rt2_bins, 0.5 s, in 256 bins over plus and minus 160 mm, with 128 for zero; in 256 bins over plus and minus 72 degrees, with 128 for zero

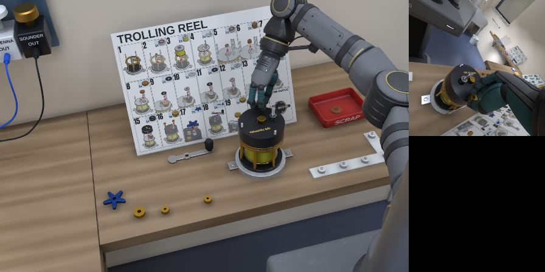R 534 74 964, 0 0 -100, -61 80 0, 10, tips 13 28 104, 21 50 105, 5 51 105. Base. Camera -220 350 1658, 70 -13 -70, -23 -97 -6

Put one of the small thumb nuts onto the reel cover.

0 128 128 127 128 128 67 255 128 128 128 128 128 128 128 128 128 128 128 128
